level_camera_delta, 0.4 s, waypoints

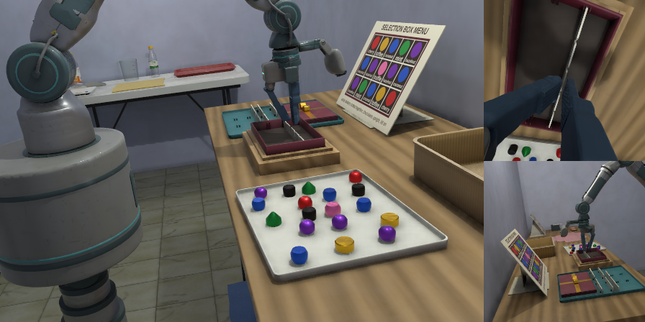R 96 291 1097, 3 100 1, 99 -3 13, 6. Base. Camera 376, -4 33 94, 99 11 0

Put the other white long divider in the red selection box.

R463490644500501501502 B500500500
